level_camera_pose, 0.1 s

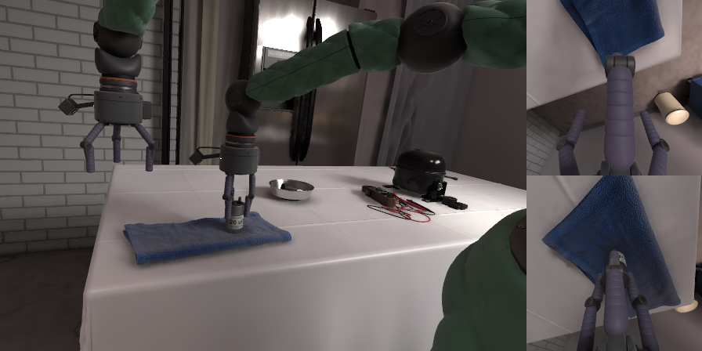R -42 238 670, 0 100 0, 49 0 -87, 39. L -270 149 604, 0 100 0, 49 0 -87, 102. Camera 295, 2 22 97, 100 -9 0
R489560417500600500549500413039 L432537401500600500549500413102

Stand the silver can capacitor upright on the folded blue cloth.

R489561417499600500549501413062
